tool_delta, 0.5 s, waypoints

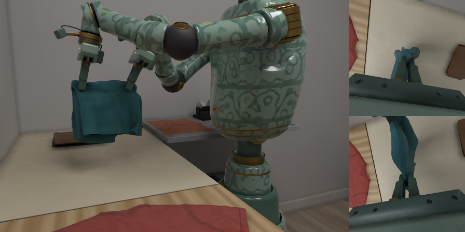R -145 55 879, -41 90 -16, -37 0 93, 9. L -277 51 826, -20 98 -8, -38 0 92, 7. Base. Camera 1125, 0 17 99, 100 0 0

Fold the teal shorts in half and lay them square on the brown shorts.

R500501500500500500497 L500501500500500500497 B529503420
